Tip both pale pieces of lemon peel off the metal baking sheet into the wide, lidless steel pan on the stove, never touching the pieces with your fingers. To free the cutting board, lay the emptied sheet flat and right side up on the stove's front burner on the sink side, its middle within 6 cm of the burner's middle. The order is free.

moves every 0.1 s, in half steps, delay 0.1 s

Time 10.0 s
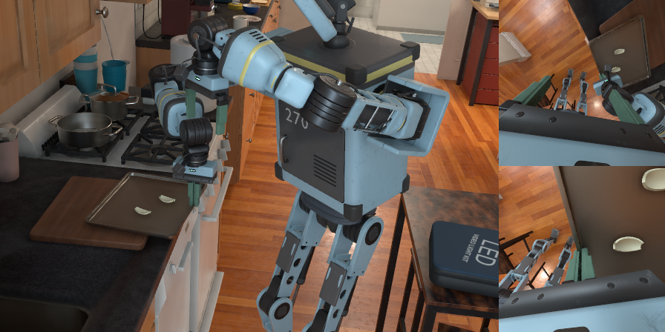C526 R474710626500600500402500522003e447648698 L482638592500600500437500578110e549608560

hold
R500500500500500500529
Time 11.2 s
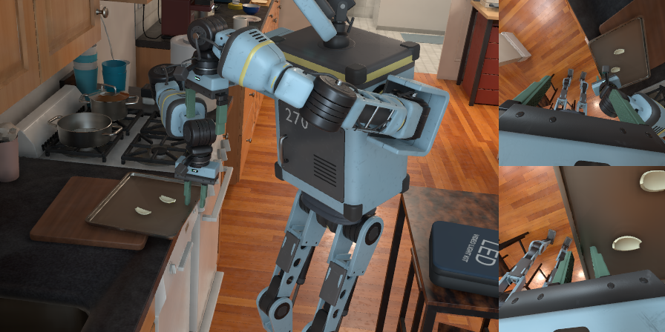C526 R474710626493600502403493522032e447647695 L482638592500600500437500578110e549608560

R498502502507500536500
R498504502507500534500
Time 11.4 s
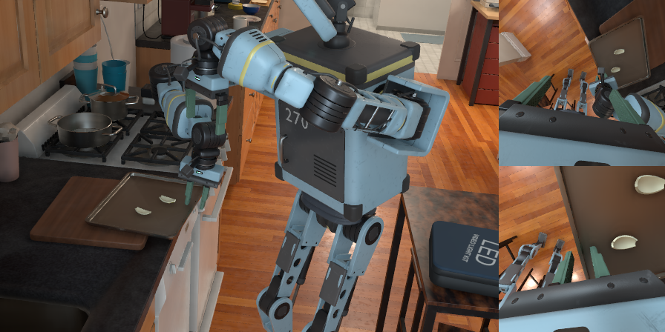C526 R474711626478597505405477521032e449645688 L482638592500600500437500578110e549608560

R496504499507500536500
R496504499509500536500
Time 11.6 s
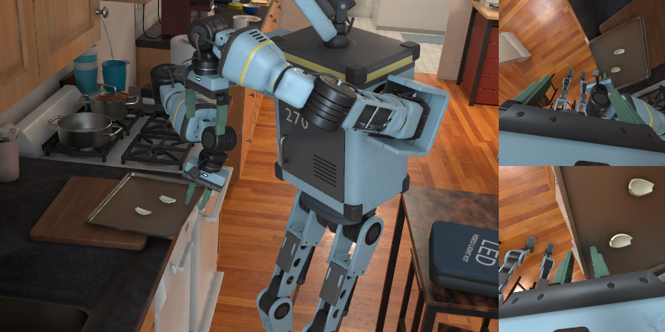C526 R474711626465593508409465520032e451645683 L482638592500600500437500578110e549608560

R496504501509500536500e524484444
R495504503507500534500e526472440
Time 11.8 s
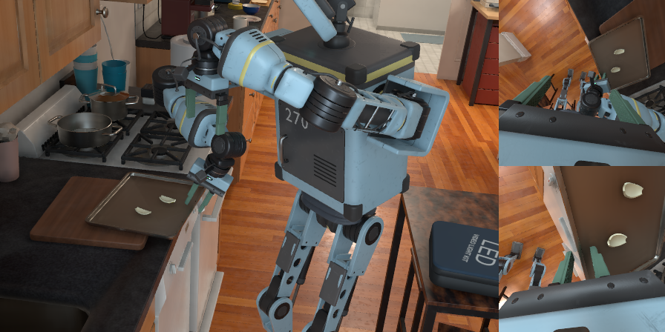C526 R473711626456589510413455519032e452645680 L482638592500600500437500578110e549608560

R493504503507500536500e531470439
R491506502509500536500e535476438
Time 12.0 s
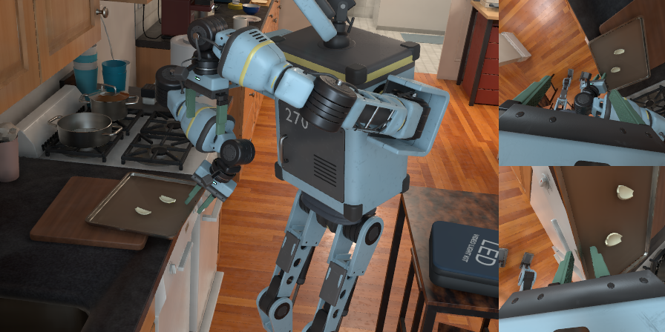C526 R473712626442580513422440517032e457640670 L482638592500600500437500578110e549608560

R489504502509500536500e541478439
R489504504509500535500e542484443
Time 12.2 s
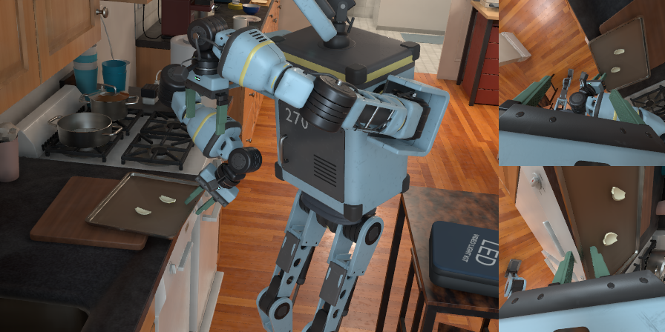C526 R472712626431571515431429515032e461638663 L482638592500600500437500578110e549608560

R487502504507500534500e546486446
R487502504507500534500e547492448
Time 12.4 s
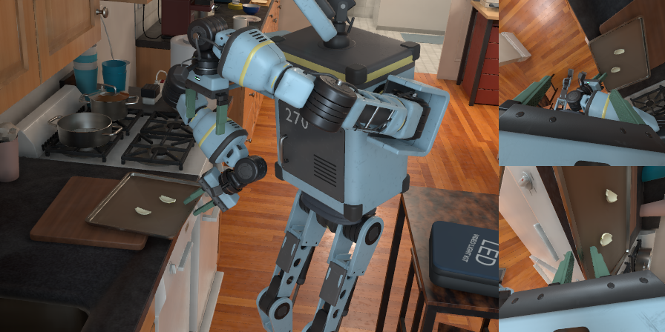C526 R470712627422561518441421513032e466637657 L482638592500600500437500578110e549608560

R487498502507500534500e541502457
R487498502506500530500
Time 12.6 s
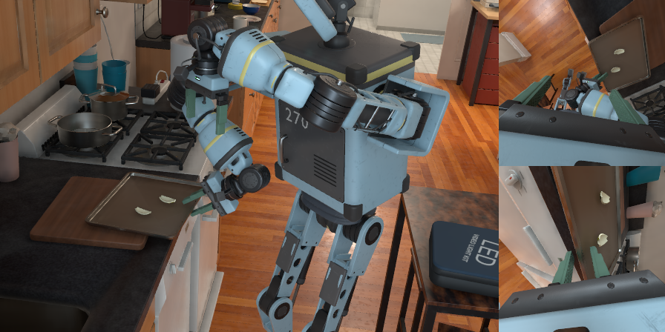C526 R469712627415549519452413511032e471637652 L482638592500600500437500578110e549608560

R491498502504500521500
R496498501503500515500
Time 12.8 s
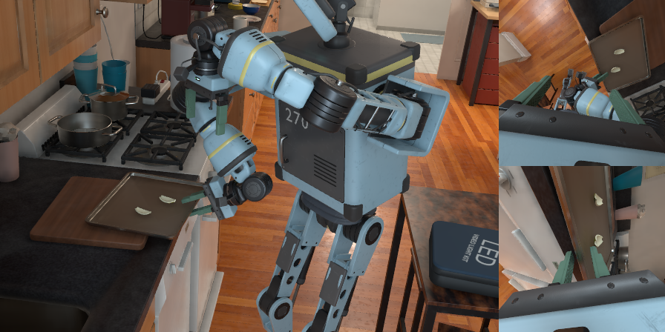C526 R468712627411540520461408509032e473638650 L482638592500600500437500578110e549608560

R500500500502500509500
R500500500
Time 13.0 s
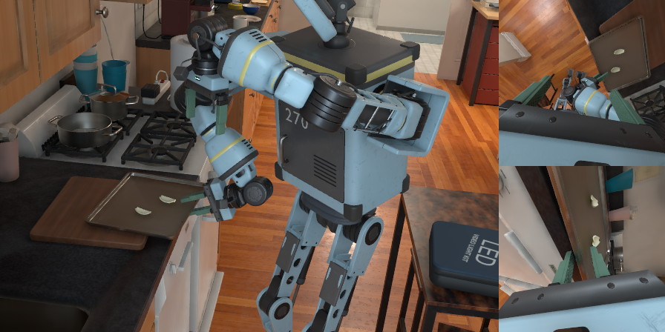C526 R467712627409535521465407508032e474639649 L482638592500600500437500578110e549608560

hold
R500500500500500500468
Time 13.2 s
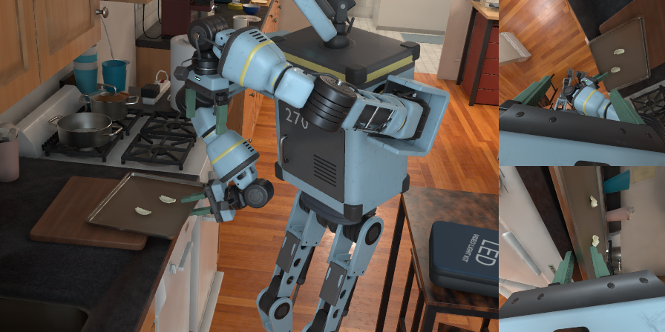C526 R468712627409535521466406508032e474639649 L482638592500600500437500578110e549608560

hold
R500500500
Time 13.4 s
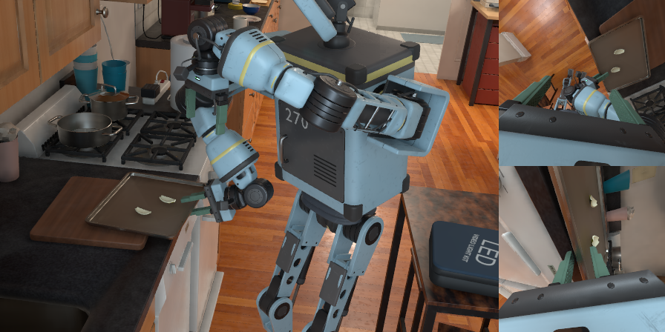C526 R467712627409535521466406508018e474639649 L482638592500600500437500578110e549608560

hold
hold
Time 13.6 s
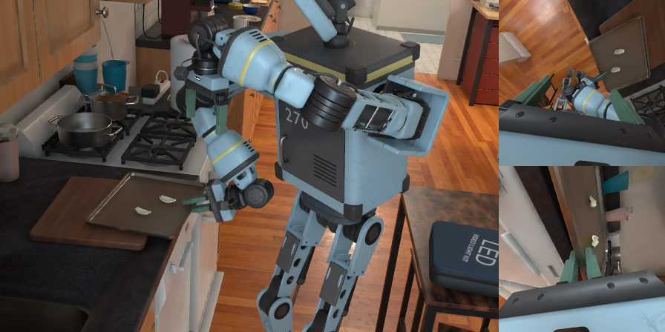C526 R468712627408533521468406507015e475640649 L483638592500600500437500578110e549608560

hold
hold
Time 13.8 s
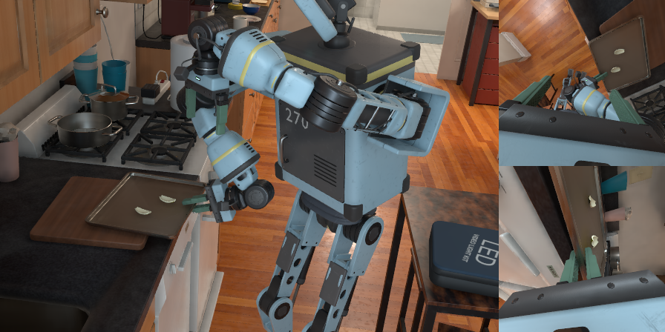C526 R468712627408532521468405507014e475640649 L482638592500600500437500578110e549608560

hold
R495488503500500498500
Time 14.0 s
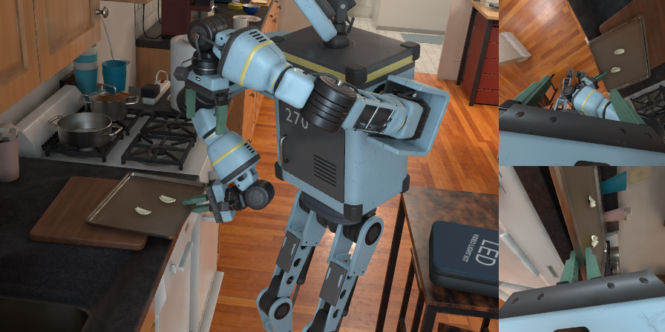C526 R468712627408532521469405507014e475640649 L482638592500600500437500578110e549608560

R493472507501500504500e498472500
R486458520502502511500e506456493
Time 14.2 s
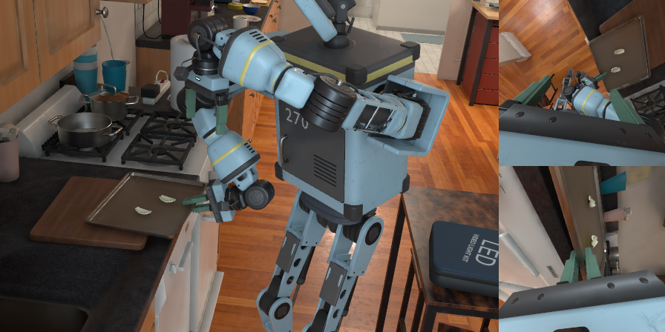C526 R467710628408533521468405507014e474637649 L482638592500600500437500578110e549608560

R483450531505506517500e512450490
R477444544505512515500e507446497
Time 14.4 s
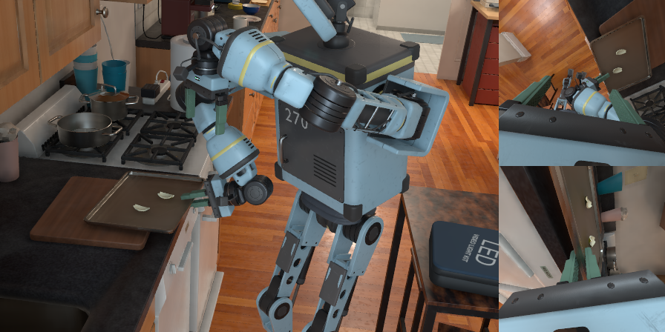C526 R465705630407528522473404506014e475632648 L482638592500600500437500578110e549608560

R469440551504518513500e496442507
R458440557502526509500e489434516
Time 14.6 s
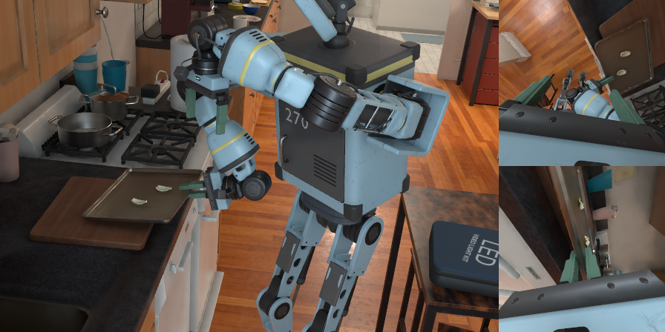C526 R463699635406523527478403506014e475625649 L483637592500600500437500578110e549608560

R447440559501532504500e482430527
R439444559501532504500e471440541
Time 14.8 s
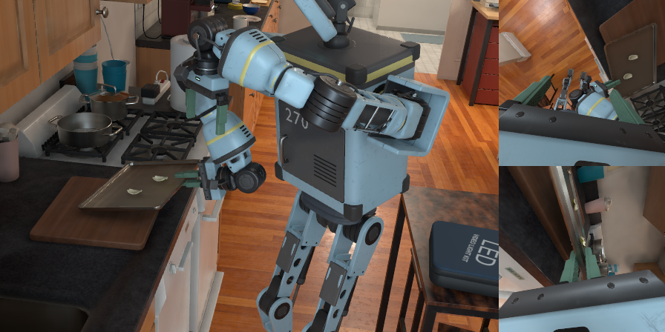C526 R458693641410522537480402508014e473617652 L482638592500600500437500578110e548608560

R435452558501530504500e463456550
R433464560501530504500e461470553
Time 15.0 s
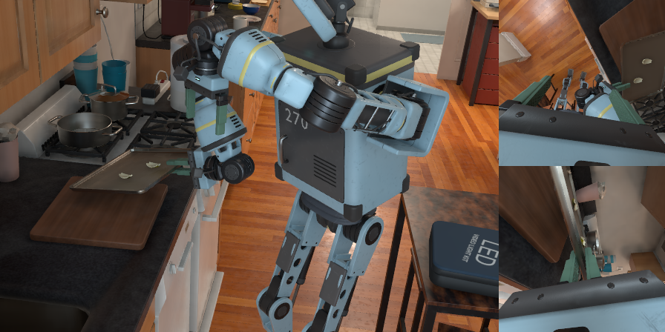C526 R451687648415522547481402510014e469612658 L482637592500600500437500578110e549608560

R429470559501530504500e463476554
R427474559502530502500e464484556
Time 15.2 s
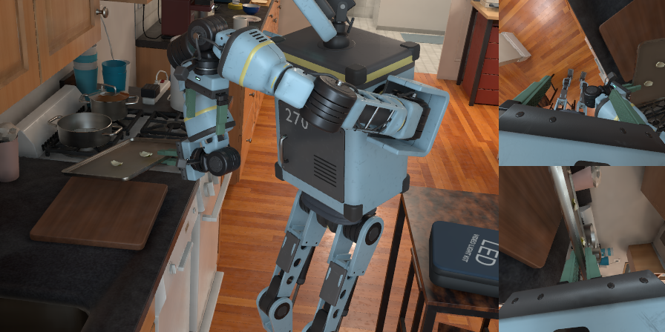C526 R444684654421521557483402512014e464610664 L482638592500600500437500578110e549608560

R427480559502528502500e459496563
R432484556500526502500e459506563
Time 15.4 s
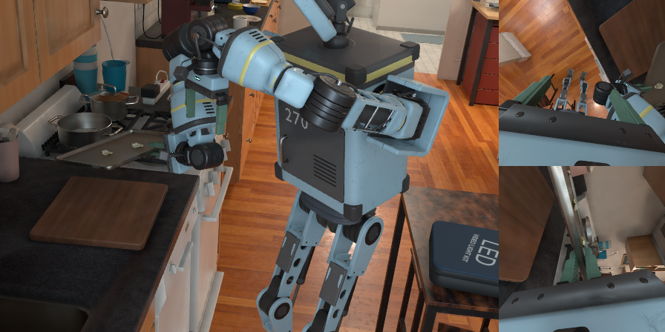C526 R436681661428521566484402514014e460609671 L482638592500600500437500578110e549607560

R436488552502522502500e462516558
R442488543501520504500e472514547
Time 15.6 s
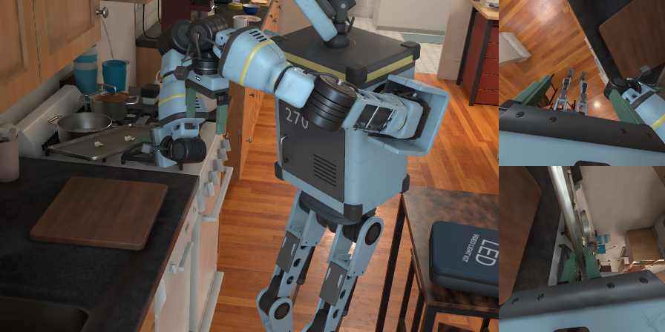C526 R429680667434522572485402516014e456610678 L482638592500600500437500578110e549608560

R450492537501518504500e480512539
R459492532502514502500e484510529
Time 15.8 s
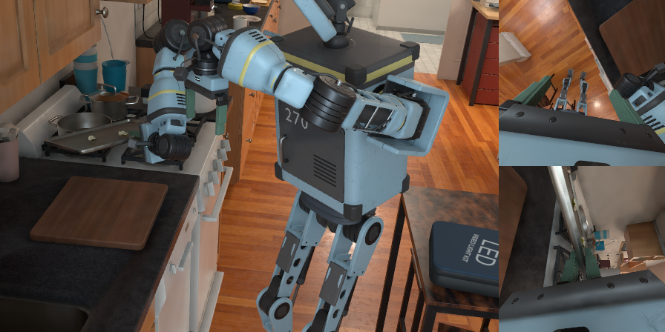C526 R423679672440521577487402517014e453611682 L482637592500600500437500578110e549607560

R466496528502512502500e487512524
R474496519502508502500
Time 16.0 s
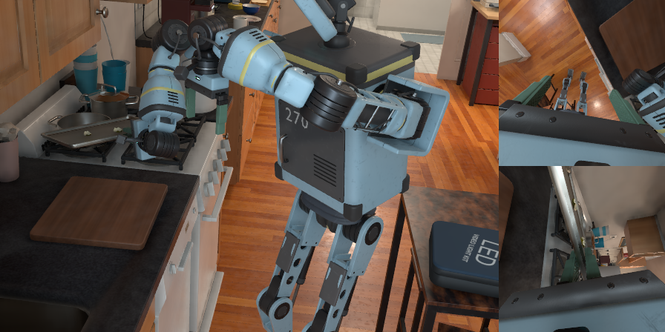C526 R419679674443521579487402517014e452612684 L482638592500600500437500578110e549608560

R481494513502506502500
R493498507
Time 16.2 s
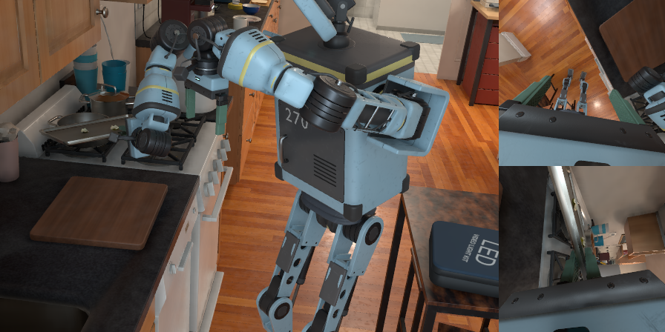C526 R416678677446521581488402518014e451613687 L482637592500600500437500578110e549608560

hold
hold
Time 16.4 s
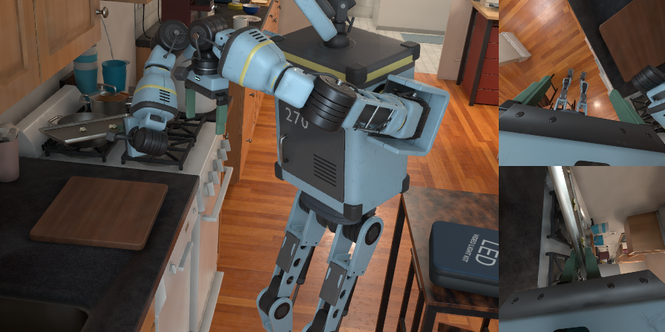C526 R415678678447521582488402518014e451613687 L482638592500600500437500578110e549608560

R500498500504500503500
hold
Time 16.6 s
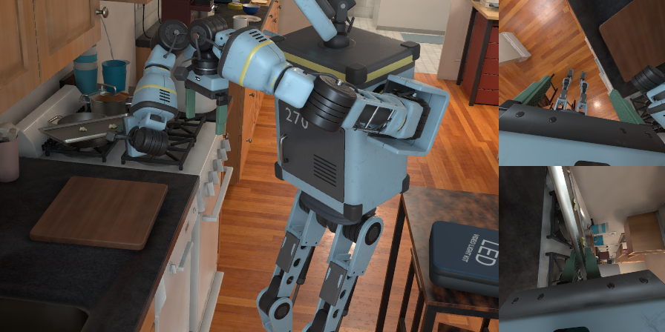C526 R415678678447521582488402518014e451613686 L482638592500600500437500578110e549608560

R502498500502500502500
R506490509496496499500
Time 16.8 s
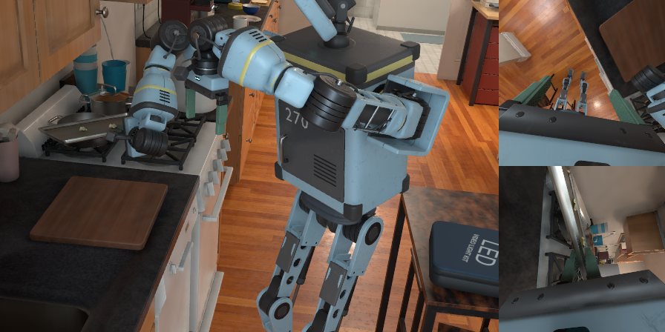C526 R415678678447520582488402517014e451613686 L482638592500600500437500578110e549608560

R510478520491492496500
R514470533489490494500
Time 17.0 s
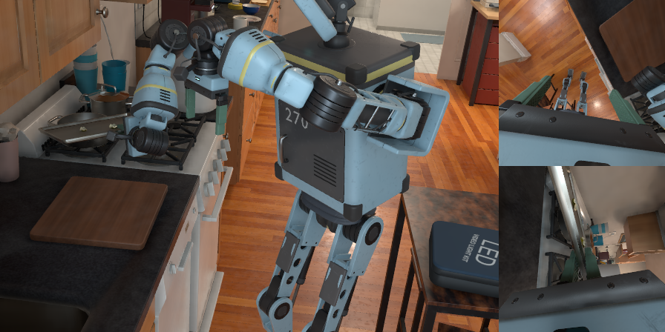C526 R416678678446522581487402518014e451611688 L482638592500600500437500578110e549608560

R514468540487488491500
R514466544486488489500
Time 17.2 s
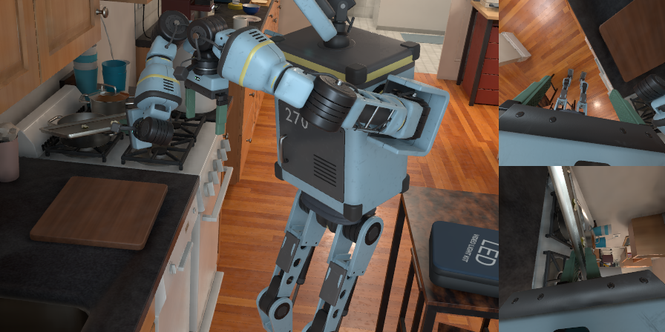C526 R417675682443528577484404523014e451606695 L482638592500600500437500578110e549608560

R514466544486488489500e503464598
R511466547488488489500e505476609
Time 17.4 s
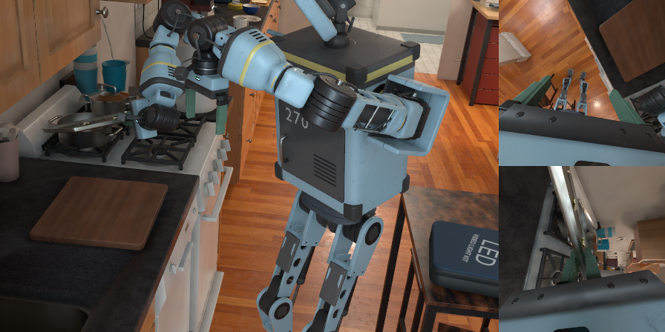C526 R419670687440537571476407528014e451600710 L482638592500600500437500578110e549608560

R509466549486488487500e511484617
R506462552485486485500e521494631
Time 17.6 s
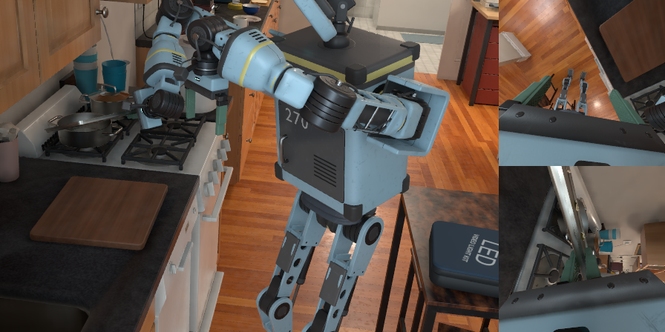C526 R420667693439544566470410532014e452598722 L482638592500600500437500578110e549608560

R503460556485486485500e528510642
R496458558485484483500e535540652
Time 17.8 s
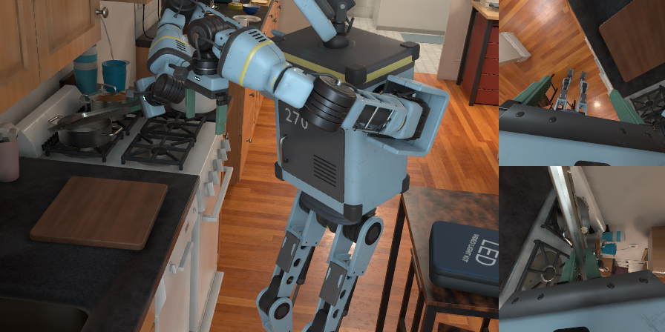C526 R420664697438550561464414535014e454598730 L482638592500600500437500578110e549608560

R490456559484482480500e541572651
R487460556482482478500e543598629
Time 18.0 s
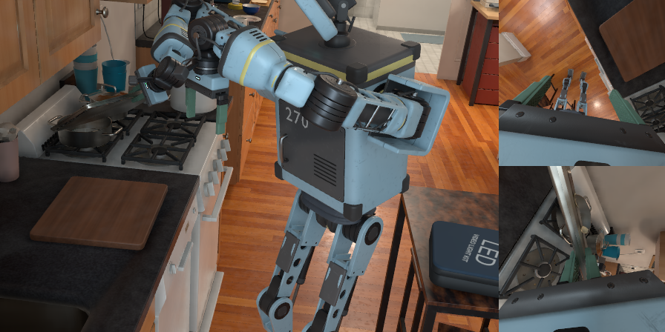C526 R420659703439559553455419538014e458602747 L482637592500600500437500578110e549607561

R479456553482484478500e541600598
R476456550484484478500e537586569
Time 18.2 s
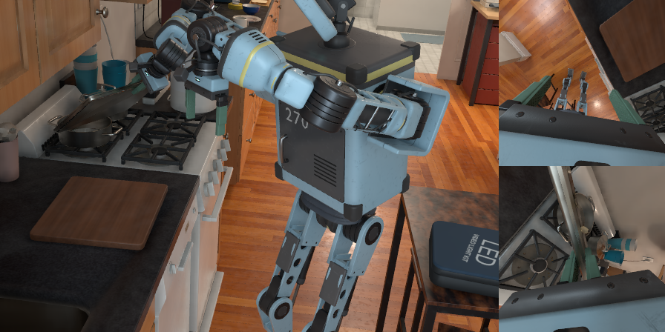C526 R419656709441568544445427540014e462613761 L482638592500600500437500578110e549608560

R472462549486482477500
R464464548487482475500
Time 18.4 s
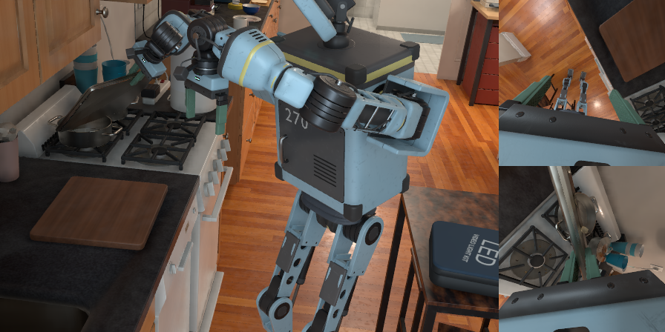C526 R416652715446576535436435541014e466622769 L482638592500600500437500578110e548608560

R460470545487484475500
R457474542487484475500
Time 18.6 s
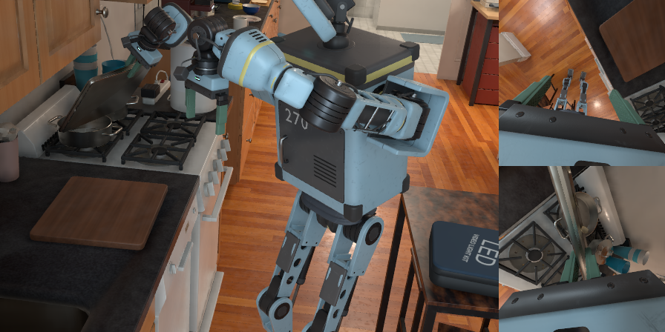C526 R413648721452584527426445540014e469627772 L482638592500600500437500578110e548608560

R455476540489484475500
R454480534491486476500
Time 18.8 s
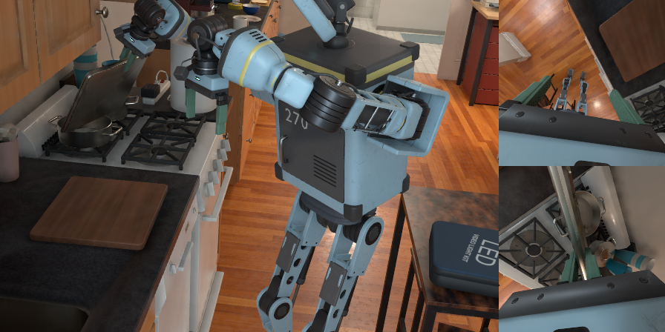C526 R407645726462591517417458537014e469627773 L482638592500600500437500578110e548608560

R458486528492488478500e485480483 Le500500502
R463488521493490482500
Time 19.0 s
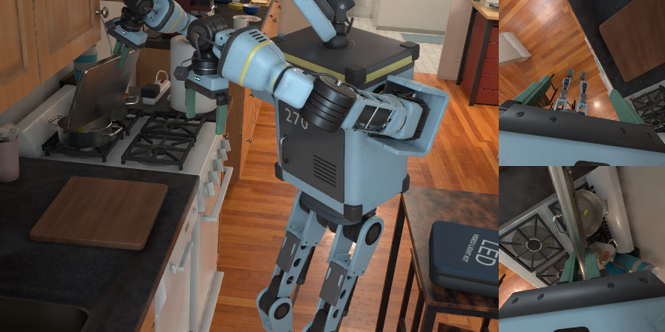C526 R402643730470595513412468534014e468624771 L482638592500600500437500578110e549608560

R470494516495492485500
R482496509496496491500
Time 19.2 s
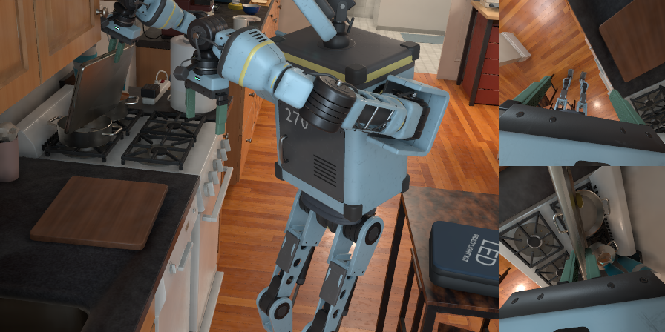C526 R400642732475596510409473532014e467624770 L482637592500600500437500578110e549608560

hold
hold
